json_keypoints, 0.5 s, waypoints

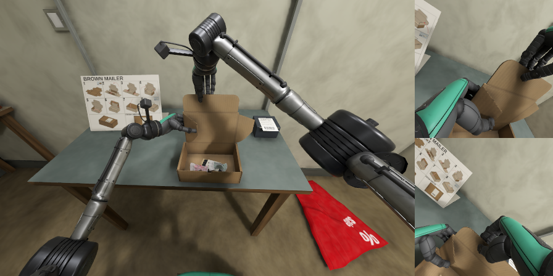R 613 52 1082, 6 0 -100, 98 17 6, 0, tips 15 39 124, 21 52 125, 4 50 125, -13 48 122, -28 49 109. L 597 83 969, 10 -93 -36, -99 -12 5, 33, tips 15 -14 124, 21 -62 126, 4 -62 126, -12 -64 122, -27 -65 109. Base. Camera 144 4 1299, 75 4 -66, 4 -100 -1
{"right": {"points": [605.7, 51.8, 1202.2, 602.9, 50.2, 1081.8, 622.6, 53.6, 1083.0], "thumb": [15.3, 38.7, 123.6], "index": [21.5, 52.1, 125.5], "middle": [4.0, 50.0, 125.1], "ring": [-12.6, 47.7, 121.7], "little": [-27.8, 49.3, 109.3]}, "left": {"points": [584.8, 194.4, 1011.6, 570.2, 79.6, 970.1, 623.2, 86.2, 967.6], "thumb": [14.6, -13.6, 124.3], "index": [20.9, -61.8, 125.7], "middle": [4.5, -62.4, 125.6], "ring": [-12.2, -64.0, 121.6], "little": [-27.3, -65.0, 109.2]}, "base": [0.0, 0.0, 0.000]}

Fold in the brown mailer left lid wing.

{"right": {"points": [605.8, 52.5, 1194.4, 602.6, 50.5, 1074.0, 622.3, 53.9, 1075.1], "thumb": [17.3, 55.7, 117.0], "index": [20.2, 41.4, 121.2], "middle": [4.7, 46.0, 122.3], "ring": [-11.8, 44.4, 120.2], "little": [-27.8, 49.2, 109.3]}, "left": {"points": [593.2, 194.4, 1010.4, 589.9, 80.9, 968.5, 621.3, 84.9, 967.2], "thumb": [15.9, -15.5, 125.0], "index": [20.9, -50.4, 125.9], "middle": [4.2, -50.8, 125.8], "ring": [-12.2, -54.3, 121.7], "little": [-27.6, -55.2, 109.2]}, "base": [0.8, 0.1, 0.000]}
